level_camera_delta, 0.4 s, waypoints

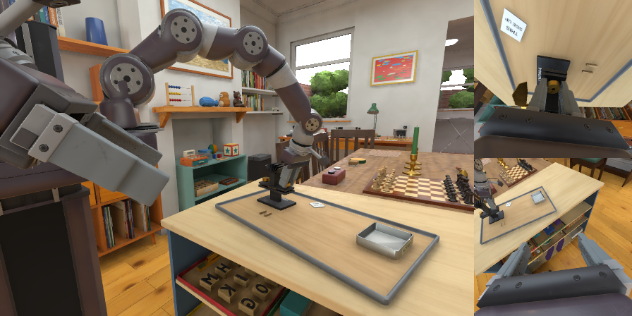R -92 49 221, 73 62 30, 36 3 -93, 94. L 165 227 747, -23 93 29, -81 -1 -59, 26. Base. Camera 326, -1 18 98, 100 3 0

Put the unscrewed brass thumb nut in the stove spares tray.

R500500500500500500500 L500500500501498499507 B500500500
